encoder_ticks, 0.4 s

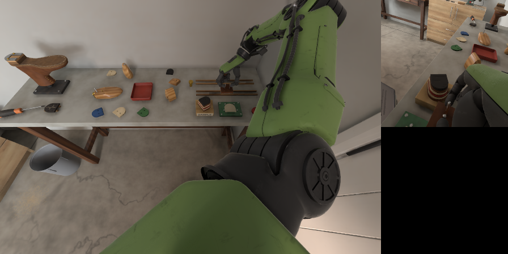R joints -58 116 58 77 82, 386 -501 114, -32 19 -93, 59 81 -4, 12, tips 17 28 107, 17 65 108, 6 45 63, -10 43 56. Torso joints 648. Base. Camera 103 -44 587, 40 -33 -86, -63 -78 0
1382,3374,2709,2929,2977,12,17,28,107,17,65,108,6,45,63,-10,43,56,648,0,0,2048

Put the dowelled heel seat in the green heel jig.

1352,3310,2734,2954,2910,0,16,30,105,19,59,105,6,45,62,-10,43,56,647,0,0,2048
